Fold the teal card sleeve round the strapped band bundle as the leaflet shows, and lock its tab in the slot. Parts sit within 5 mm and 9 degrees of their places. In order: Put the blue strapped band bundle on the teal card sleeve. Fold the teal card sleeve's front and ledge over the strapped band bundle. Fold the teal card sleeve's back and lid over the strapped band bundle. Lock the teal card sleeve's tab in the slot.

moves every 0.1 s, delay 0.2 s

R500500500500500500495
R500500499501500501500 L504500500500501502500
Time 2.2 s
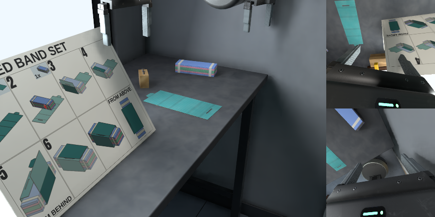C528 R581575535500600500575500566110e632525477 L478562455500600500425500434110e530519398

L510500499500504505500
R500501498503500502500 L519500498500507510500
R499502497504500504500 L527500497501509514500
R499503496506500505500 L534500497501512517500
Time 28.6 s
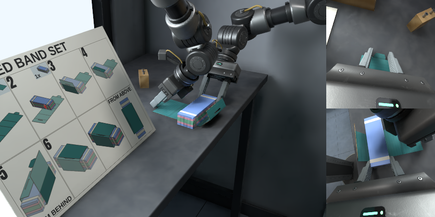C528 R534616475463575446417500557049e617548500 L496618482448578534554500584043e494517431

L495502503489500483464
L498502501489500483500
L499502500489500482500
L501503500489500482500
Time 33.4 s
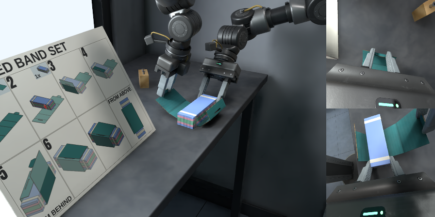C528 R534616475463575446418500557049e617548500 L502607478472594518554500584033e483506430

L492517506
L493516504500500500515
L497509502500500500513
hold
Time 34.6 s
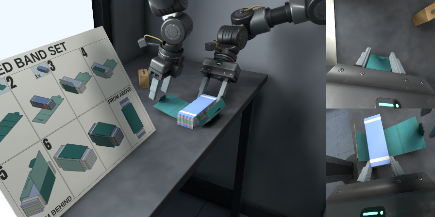C528 R534616475463575446417500556049e617548500 L496613481479597514556500583053e484506431

L506509497491500486500
L507501496494500490500
L507494496495500492500
L506488496495500492500
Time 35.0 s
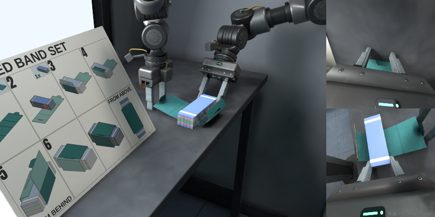C528 R534616475463575446417500556049e617548500 L496620480502600499556500583053e491509435

L508481495496500494500
L509476494498500498500
L511473492502500504500
L513472491505500507500
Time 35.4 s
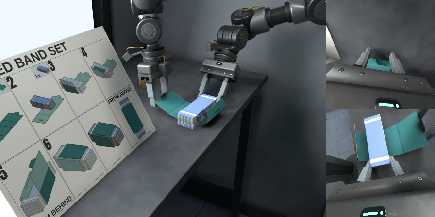C528 R534616475463575445417500556049e617548500 L499615478512599492556500583053e490507437

L515475490506500508500
L517479489505500507500e486490491
L520484487503500504500e492493496
L523488485
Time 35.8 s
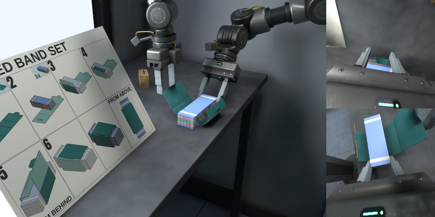C528 R534616475463575445417500556049e617548500 L504604474504600498556500583053e479501430

L524495484
L524502484499500500500
L524509484
L523513485
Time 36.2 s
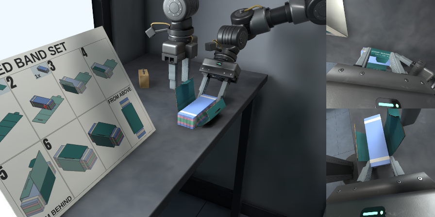C528 R534616475463575445417500556049e617548500 L513599468500600501556499583053e477500428

L518516488
L513518491
L508517495
L504514497
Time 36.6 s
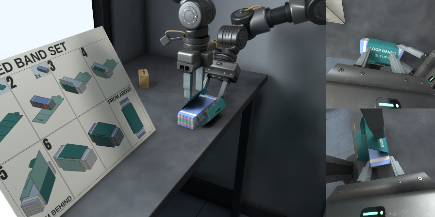C528 R534616475463575445417500556049e617548500 L522603462500600500556500583054e481506428

L501508499
L499501501
L495490503
L492483506
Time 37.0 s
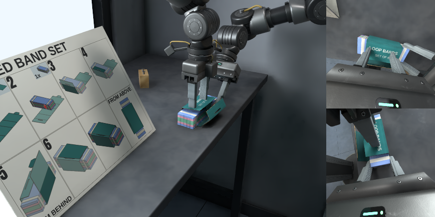C528 R534616475463575445417500556049e617548500 L525609460500600500556500583054e483509427

L493487504
L497495502
hold
hold
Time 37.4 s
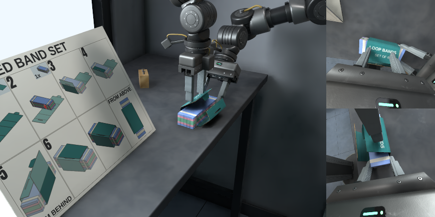C528 R534616475463575445417500556049e617548500 L522604462500600500556500583054e481506427

R500500500500500500500
hold
hold
hold
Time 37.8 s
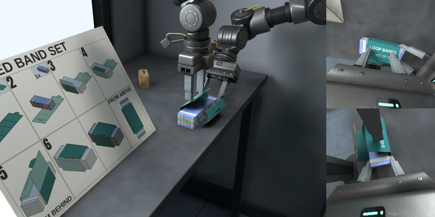C528 R534616475463575445417500556049e617548500 L522604462500600500556500583053e481506427

R500500500500500500540
R500500500500500500540
R500500500500500500540
R500500500500500500540
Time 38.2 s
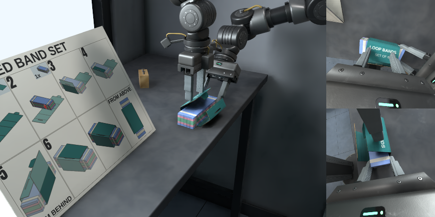C528 R534616475463575445417500556049e617548500 L522604462500600500556500583054e481506427

R500500500500500500532
hold
hold
hold
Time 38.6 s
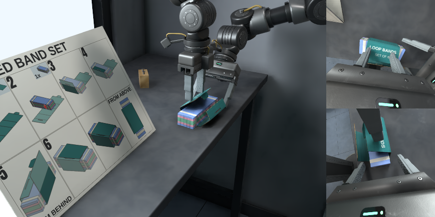C528 R534616475463575445417500556099e617548500 L522604462500600500556500583053e481506427

hold
R506502497
R512504493499500501500
R508505489
R497504485
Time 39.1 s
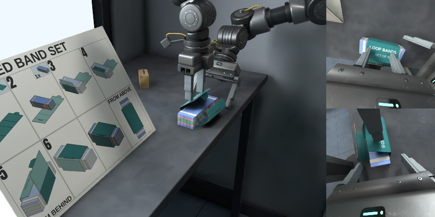C528 R535616474463575445417500556110e618548500 L522604462500600500556500583054e481506427

R490503483
R490502485
R492501492
R493500499
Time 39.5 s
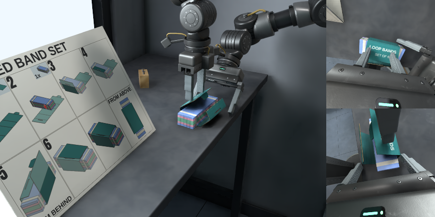C528 R535618469462574445417500556110e619550496 L522604462500600500556500583054e481506427

R494498504
R494496504500500500460 L500500500
R496497503500500500460
R497498501500500500460
